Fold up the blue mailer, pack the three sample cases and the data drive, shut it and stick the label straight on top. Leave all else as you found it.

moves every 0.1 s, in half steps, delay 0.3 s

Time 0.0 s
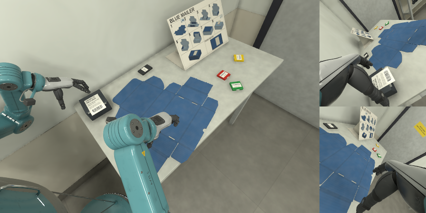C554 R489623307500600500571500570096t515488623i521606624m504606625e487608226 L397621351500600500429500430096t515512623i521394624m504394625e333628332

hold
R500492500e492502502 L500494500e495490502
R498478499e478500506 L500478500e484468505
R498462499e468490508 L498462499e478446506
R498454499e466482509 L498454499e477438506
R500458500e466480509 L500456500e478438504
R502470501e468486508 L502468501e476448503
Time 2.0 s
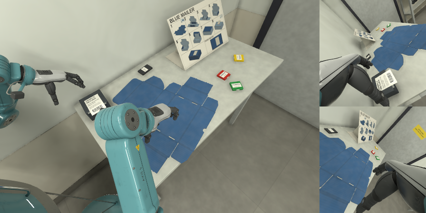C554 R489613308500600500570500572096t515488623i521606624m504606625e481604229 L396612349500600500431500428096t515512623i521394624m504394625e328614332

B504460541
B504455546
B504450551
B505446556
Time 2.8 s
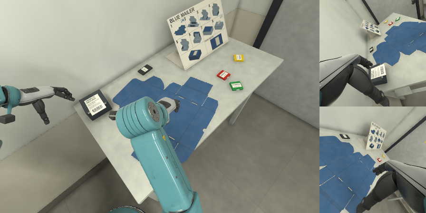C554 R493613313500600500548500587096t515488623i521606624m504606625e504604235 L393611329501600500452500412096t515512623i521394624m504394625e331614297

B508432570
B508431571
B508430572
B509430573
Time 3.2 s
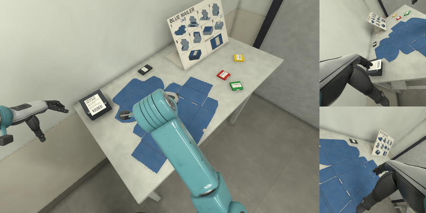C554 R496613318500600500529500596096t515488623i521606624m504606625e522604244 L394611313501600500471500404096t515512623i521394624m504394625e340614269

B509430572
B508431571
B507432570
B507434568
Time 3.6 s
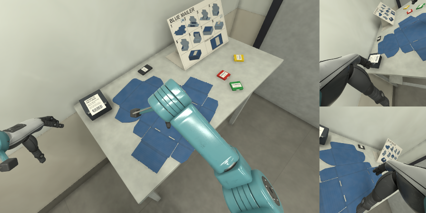C554 R497613325500600500507500600096t515488623i521606624m504606625e539604258 L399611297501600500493500400096t515512623i521394624m504394625e357614242

B507437565
B507440562
B506443559
B505447555
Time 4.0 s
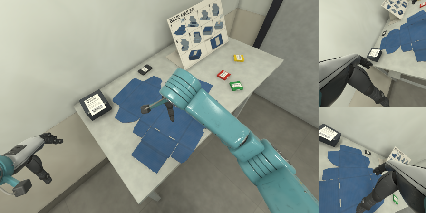C554 R497613331500600500485500599096t515488623i521606624m504606625e553604275 L408611283500600500515500401096t515512623i521394624m504394625e378614219

B504451550
B504456545
B504461540
B503467534
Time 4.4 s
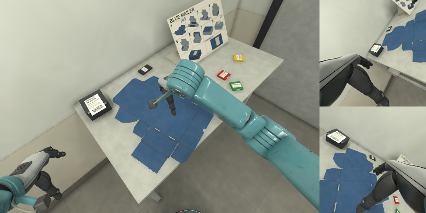C554 R496613336500600500468500595096t515488623i521606624m504606625e561604291 L416611273500600500532500405096t515512623i521394624m504394625e399614205

B502473529
B501478523
B501484516
B500490510
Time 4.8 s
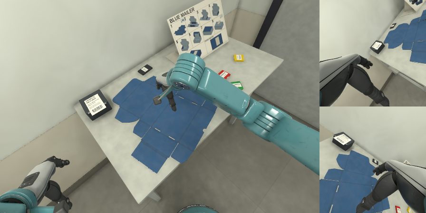C554 R494613339500600500457500590096t515488623i521606624m504606625e565604303 L423611267500600500543500410096t515512623i521394624m504394625e415614197

B500495504
B500493504
B499482509
B499469516
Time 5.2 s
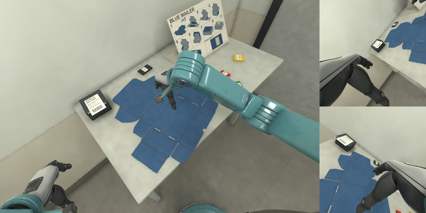C554 R494613340500600500453500588096t515488623i521606624m504606625e566604309 L426611265500600500548500412096t515512623i521394624m504394625e422614194

B499457522
B498448527
B498442530
B499439531
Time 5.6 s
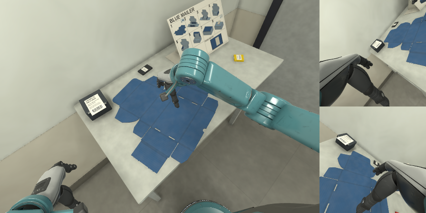C554 R498613342500600500450500586096t515488623i521606624m504606625e570604313 L432611265501600500551500414096t515512623i521394624m504394625e430614194

B499439531
B499443530
B499448528
B499456523
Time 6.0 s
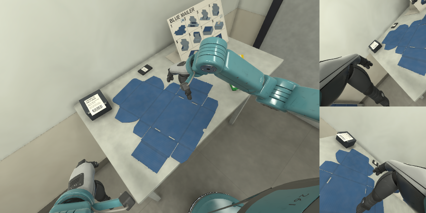C554 R509613350500600500442500581096t515488623i521606624m504606625e582604326 L451611267500600500558500419096t515512623i521394624m504394625e453614196

B498467518
B499479511
B500491505
hold
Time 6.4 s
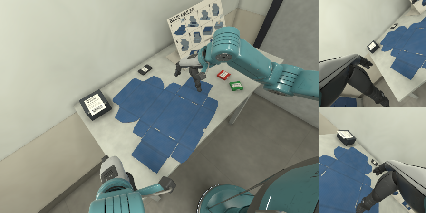C554 R517613358500600500436500576096t515488623i521606624m504606625e593604341 L466611270500600500565500424096t515512623i521394624m504394625e476614199

hold
hold
hold
hold
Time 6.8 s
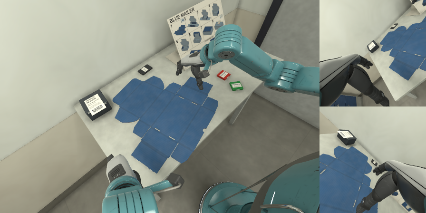C554 R518613358500600500434500575096t515488623i521606624m504606625e595604344 L468612270500600500566500425096t515512623i521394624m504394625e481614200

hold
R505534532498498499500 L498534533498498499500e494492499
R512568566497494496500 L496568566496494498500e490488506
R517584582497492496500 L495582581497492496500e501504528
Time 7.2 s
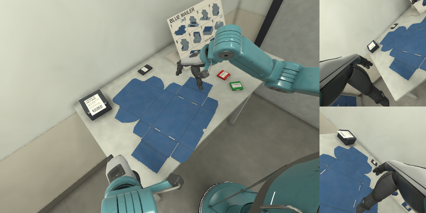C554 R518613358500600500434500575096t515488623i521606624m504606625e595604344 L468611270500600500566500425096t515512623i521394624m504394625e481614200

R516582579496492498500 L495582581497494496500
R516582575496494498500 L496582580499494497500
R517582578497494496500 L496582580499494497500
R516580579497494496500 L495582581496494498500
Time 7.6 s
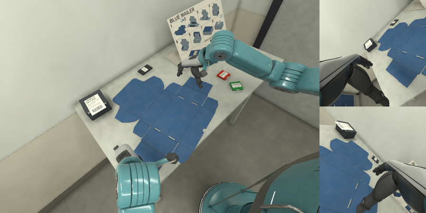C554 R520626372503600498431503573096t515488623i521606624m504606625e601607346 L467625283503600498569496428096t515512623i521394624m504394625e480613203

R515580577496492498500 L495582581498494499500
R514572571498494499500 L495578577498494499500
R512560559500496500500 L497570569498494499500
R505534532500496500500 L498542542
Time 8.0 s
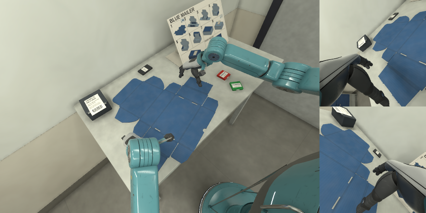C554 R524644388506600495428508569096t515488623i521606624m504606625e605608346 L466643300505600495572493431096t515512623i521394624m504394625e485619216

R501512512
L502502501
hold
R500500500
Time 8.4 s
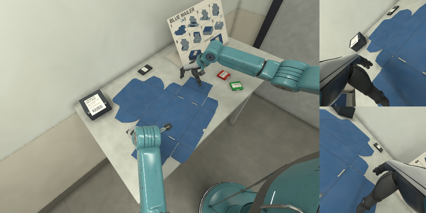C554 R527655398507600494426509566096t515488623i521606624m504606625e603606347 L466654311507600493574491434096t515512623i521394624m504394625e490621228

hold
R500518500 L500516500
R500548500 L500548500
R501560498 L500560500
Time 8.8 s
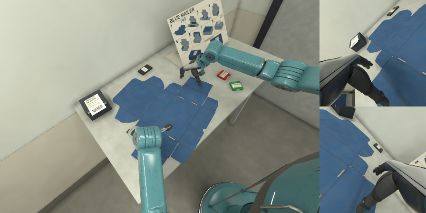C554 R526655398507600494426509566096t515488623i521606624m504606625e603606347 L466655312506600494574491434096t515512623i521394624m504394625e490621227

R501546498 L501546498
R502524492 L507524499
R508510477 L522510501
R519510465 L531506494
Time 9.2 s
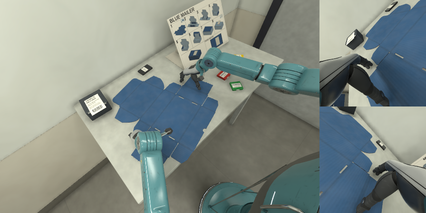C554 R526664398507600494426509566096t515488623i521606624m504606625e601608345 L466664311506600494574491434096t515512623i521394624m504394625e492623227

R533508456498504499500 L526506482499504497500
R546508445497506496500m501496501 L520506472499506497500m501503501
R556506435497506496500m501495501 L520506463497506496500m501504501
R561506429497506496500e579534488 L520506459497506496500m500505501
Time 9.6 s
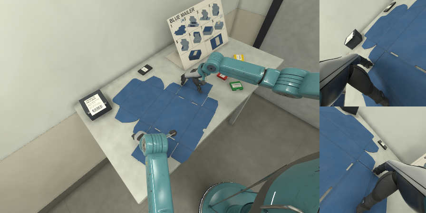C554 R528665393505600496426507567096t515488623i521606624m504610624e606612344 L470665311505600495574493433096t515512623i521394624m504391625e494625225

R563506425495508497500i500498501m500495502 L521506457496508498500
R561506424495508497500 L524506456496508498500m500506502e492500455
R561506424496508495500m500495502 L524506456497508496500m500505502
R557508428496506495500 L522506460497506496500
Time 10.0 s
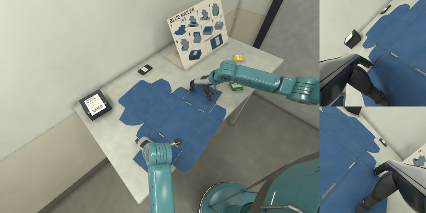C554 R540665380505600496429506570096t515488623i521607624m505608625e621620341 L474665303505600495571493430096t515512623i521393624m505392625e494627218

R552510433496506495500m500494501 L520506463495506497500i500502501m499505501
R542510448 L515506472495504497500
R527510467496504495500i500501500 L510506482i500501500
R514508483m500496501 L506506489497500496500
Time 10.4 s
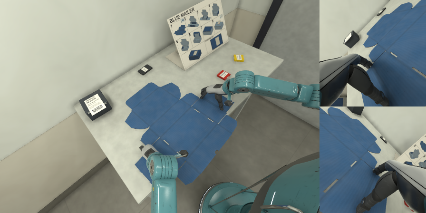C554 R551665364504600495433506574096t515488623i521605624m504608625e636626336 L478665295504600495567494426096t515512623i521394624m505392625e493627208

R509510491
R505498498 L499496497m500505501
R503480506 L492478498
R489464492498496499500m500495501 L481458506504490488500
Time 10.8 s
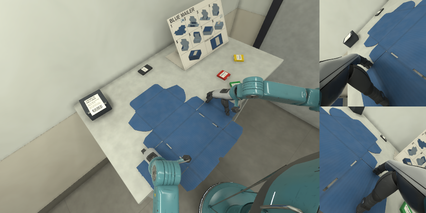C554 R556665358504600495435506575096t515488623i521605624m504608625e641627333 L480665292505600495566493425096t515512623i521395624m504393625e493627204

R466454454501488503500m500501500 L472448514516474470500i500499500m500497499
R450462421503482504500m500504499 L466450520526462457500m500496499
R442474410504480505500 L459458526529456454500
R439488406504480505500e447514480 L456464531529456454500
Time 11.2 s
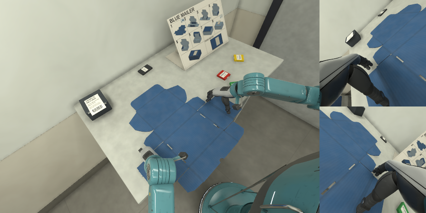C554 R554659357505600495433507574096t515488623i521605625m504602626e640626334 L478659293512599498569490428096t515512623i521395624m504398626e491626205

R439494406504480505500 L454470534529456454500m500499500
R440498404504480505500 L454474534529456454500
R440504404502480505500 L454478534528456456500
R451506423502482505500 L454480534528456456500
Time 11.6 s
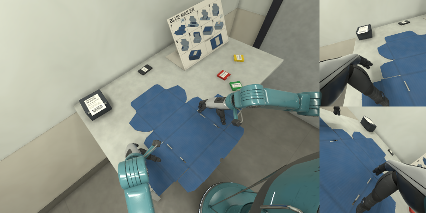C554 R541655337502600498423503563096t515488623i521605625m504606625e630629331 L470649300541587526583476450096t515512623i521394624m504394625e492626208

R472506455 L455482537528456456500
R488506480502496501500 L457484538528456456500
R497504494500498500500 L458486539528456456500
L459494537527458458500
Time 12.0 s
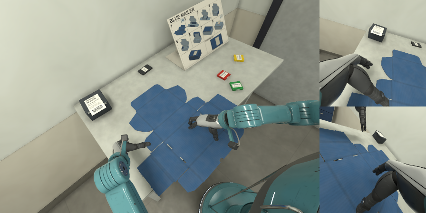C554 R530655320499600501415499552096t515488623i521605625m504606625e619632325 L460644309553561558584455471096t515512623i521394624m504394625e494627215

L463504535525460461500
L475508525518470471500
L489504512
hold
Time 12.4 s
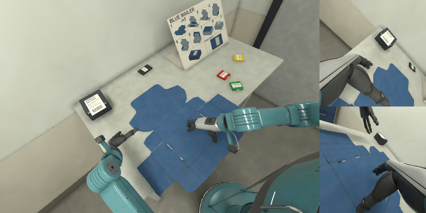C554 R529656318499600501414498552096t515488623i521605625m504606625e617633323 L451640318546530584573433484096t515512623i521394624m504394625e498629224

L500500500500500500500
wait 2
B496501500
B486501500
B476501500
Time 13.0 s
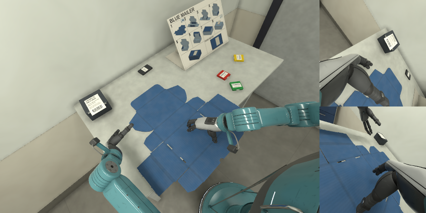C554 R529656318499600501414498552096t515488623i521605625m504606625e617633323 L448641321540521589567427487096t515512623i521394624m504394625e500629228

B476501500
B486500500
L496504503
hold
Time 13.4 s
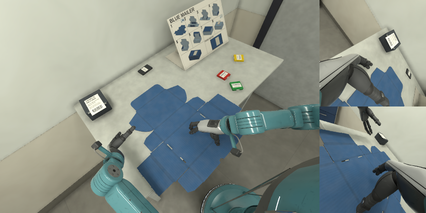C554 R532656314499600501414499552096t515488623i521605625m504606625e621633319 L452641317540521589567427487096t515512623i521394624m504394625e504629223

hold
hold
hold
hold
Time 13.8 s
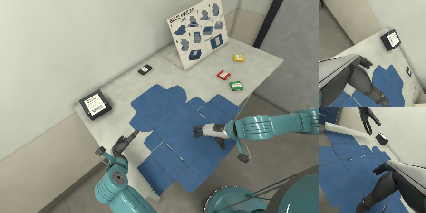C554 R535656312499600501414498552096t515488623i521605625m504606625e623633316 L454641314540521589567427487096t515512623i521394624m504394625e506629220

hold
hold
R503530504510500507500 L502528535502498496500e497492519
R504558509517498516500 L503556570504496493500e492482536
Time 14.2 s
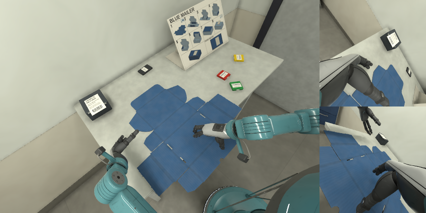C554 R535656311499600501414498552096t515488623i521605625m504606625e623633316 L454641314540521589567427487096t515512623i521394624m504394625e506629220

R509558509519498519500 L509558571504498493500e489482533
R507540504521498520500 L514544551e489484521
R506524497520500518500 L507526524500498500500e493490508
R505514496517500514500 L503510511e496496503
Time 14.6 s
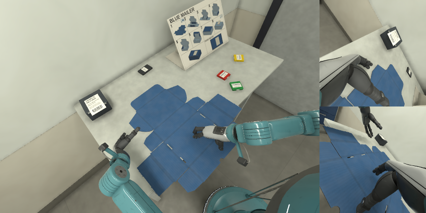C554 R535662312493600507414491551096t515488623i521605625m504606625e628634315 L454647321540518590565425487096t515512623i521394624m504394625e505627224

R503508499510500510500 L510504519e496494507
L516500538e493488517
L523498554e495482531
R499502502497500496500t499500500 L528500561e502480542
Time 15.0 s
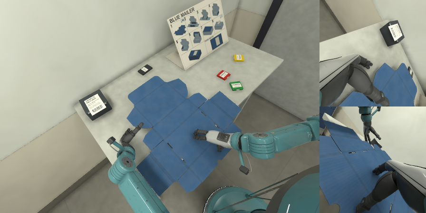C554 R536667313481596521417473548096t516488623i521605625m504607625e636636312 L456653328539517590564425486096t515512623i521394624m504394625e503625227

R498500504488500489500 L525500554
R496496507479500480500 L518500542
R495496509473500474500m500499501 L508500523
R493496508471500473500 L505500507i500501500
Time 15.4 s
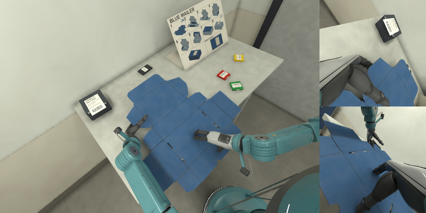C554 R536667313479595522417471547096t516488623i521605625m504607625e636636312 L461653338539517590564425486096t515512623i521394624m504394625e503621233

R494502506476500473500 L508494498500506500500
R495508502481500476500 L515486492503514499500
R497512501487500482500m500499501 L532470483505530498500
L549456472507546495500
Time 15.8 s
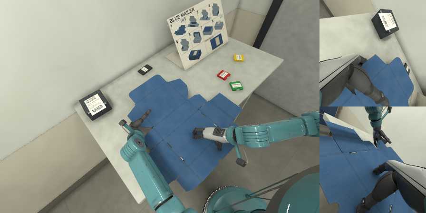C554 R535666314494600506414492551096t515488623i521605625m504607625e629634315 L464653344539517590564425487096t515512623i521394624m504394625e504619238

L553442461508552489500
R505518498495498493500m501501501 L550434454509550484500i500503501
L553434444509548491500i499505502
Rm502501501 L558442436508544502500m500503501
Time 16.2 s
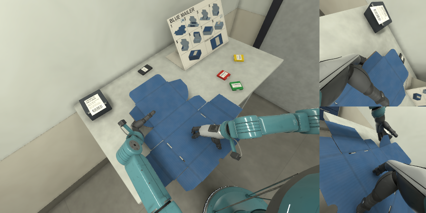C554 R534665314503600499414503551096t515488623i521605625m503605625e624633316 L471646339557513581558424471096t515512623i521392623m504394625e502620234

R504518497 L561452429504536514500i499504501m500504501
Rm502501502 L568460425498524520500
Rm502502502 L575476425490512518500i500499500m499505501
L575490429486504513500i501497500m498506501
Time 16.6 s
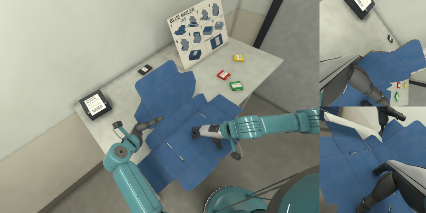C554 R534665314502600499414503551096t515488623i521605625m504605625e624633317 L483632326582506557541425449096t515512623i521394624m505391625e498620228

L566504440484498512500m498506501
L549508460485496510500m498506501
Rm502502501 L495498504497496501500
Rm502503501 L447488548510496490500
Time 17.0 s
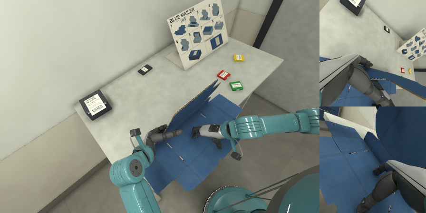C554 R534665314502600499414502551096t515488623i521605625m504606625e624633317 L499627310585521548546428449096t515512623i521395624m505392625e499626212

L424498573511494488500
L421518578507492490500i500498499
Rm501504500 L423536575504490493500m500500499
L425550567503488495500m500499499
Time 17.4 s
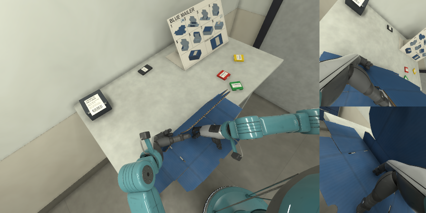C554 R534665314502600499414502551096t515488623i521605625m504605626e624633316 L500627309583523551549428452096t515512623i521396625m504397626e499626211

L428560545504486497500m500498499
Rm501504500 L430566521502486501500m501497500
L436566497498488504500m501497500
Rm501505501 L447560485495492504500
